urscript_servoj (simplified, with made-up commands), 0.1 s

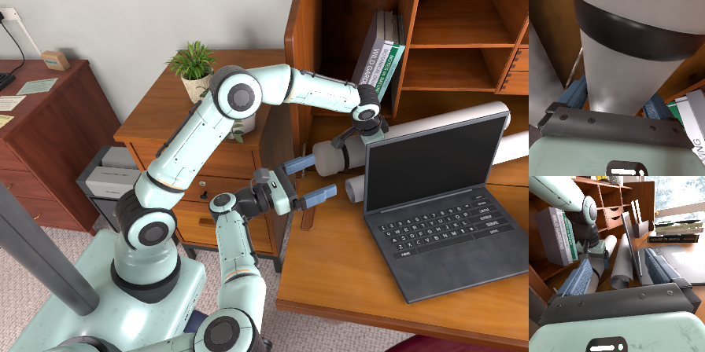R joints -27 83 58 102 0 -85 101, 247 386 156, 78 63 5, 63 -78 0, 94. L joints 49 26 16 73 -37 45 9, 346 619 45, 15 36 -92, -51 83 24, 88. Torso joints 179. Camera 365 -129 726, -31 62 -73, 94 32 -12
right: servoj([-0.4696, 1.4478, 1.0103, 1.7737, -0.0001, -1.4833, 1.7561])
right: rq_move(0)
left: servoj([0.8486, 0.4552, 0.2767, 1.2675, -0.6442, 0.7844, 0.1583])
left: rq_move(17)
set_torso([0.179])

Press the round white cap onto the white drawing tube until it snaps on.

right: servoj([-0.4700, 1.4476, 1.0107, 1.7734, 0.0010, -1.4846, 1.7556])
left: servoj([0.8460, 0.4600, 0.2757, 1.2622, -0.6449, 0.7936, 0.1584])
left: rq_move(44)
